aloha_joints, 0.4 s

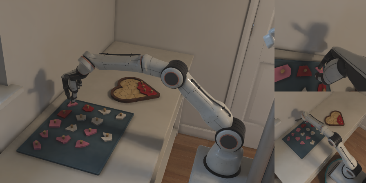R joints 3 46 55 -36 55 23, 878 -86 871, 0 0 -100, 86 -51 0, 5, tips 22 47 177, 22 86 179, 9 62 105, -14 57 94, -31 56 84. Torso joints 364. Base. Camera 156 1191 1775, 24 -83 -50, -95 -31 7
[0.056, 0.797, 0.967, -0.634, 0.958, 0.403, 0.04, 0.022, 0.047, 0.177, 0.022, 0.086, 0.179, 0.009, 0.062, 0.105, -0.014, 0.057, 0.094, -0.031, 0.056, 0.084, 0.364, 0.000, 0.000, 0.000]

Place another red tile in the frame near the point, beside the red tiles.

[0.002, 0.885, 0.855, -0.707, 1.023, 0.494, 0.04, 0.022, 0.048, 0.177, 0.022, 0.086, 0.179, 0.009, 0.062, 0.105, -0.014, 0.057, 0.094, -0.030, 0.055, 0.084, 0.364, 0.000, 0.000, 0.000]
